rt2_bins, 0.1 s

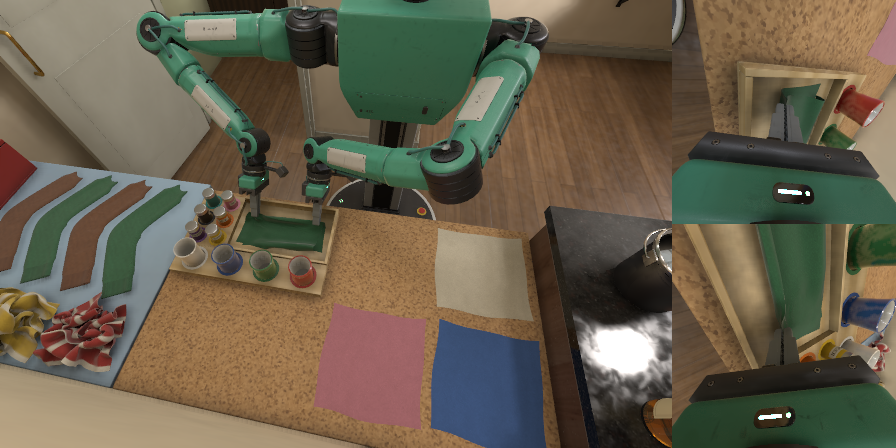R 395 -381 33, 54 -2 -84, 84 -1 54, 2. L 395 -191 35, 54 -1 -84, 84 0 54, 2. Base. Camera 872 -23 817, -51 -12 -85, -18 98 -3

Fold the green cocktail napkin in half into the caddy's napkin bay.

0 129 128 129 128 128 128 255 129 128 130 129 130 128 251 128 128 128
